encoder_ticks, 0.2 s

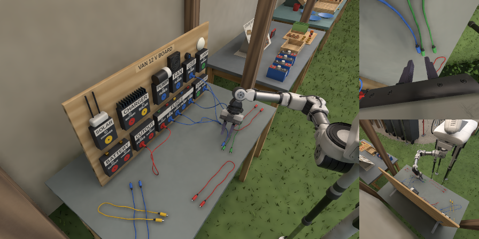R joints 74 81 -87 106 109 -83 -65, 683 -64 74, -5 49 -87, -99 -11 0, 29. Torso joints 661. Base. Camera 383 732 946, 45 -58 -68, -80 -60 -1
2891,2971,1060,3259,3289,1108,1309,29,661,0,0,2048

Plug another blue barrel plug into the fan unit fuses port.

2889,2969,1058,3255,3289,1102,1298,29,661,0,0,2048
